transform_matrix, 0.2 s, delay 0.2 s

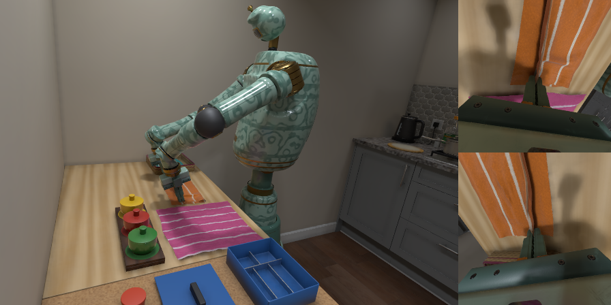R 449 -114 23, -27 -10 -96, 91 29 -29, 2. L 368 134 21, -28 -10 -95, -90 -30 30, 2. Base. Camera 352 1169 537, -15 -95 -28, -99 13 10
right matrix: -0.307 0.913 -0.270 0.449 0.952 0.291 -0.098 -0.114 -0.011 -0.287 -0.958 0.023; gripper: 0.002
left matrix: 0.318 -0.905 -0.283 0.368 -0.948 -0.303 -0.098 0.134 0.003 0.300 -0.954 0.021; gripper: 0.002
base: 0.000 0.000 0.000

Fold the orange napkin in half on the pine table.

right matrix: -0.307 0.910 -0.278 0.453 0.952 0.291 -0.098 -0.111 -0.008 -0.295 -0.955 0.024; gripper: 0.021
left matrix: 0.326 -0.902 -0.282 0.373 -0.945 -0.308 -0.109 0.135 0.011 0.303 -0.953 0.022; gripper: 0.021
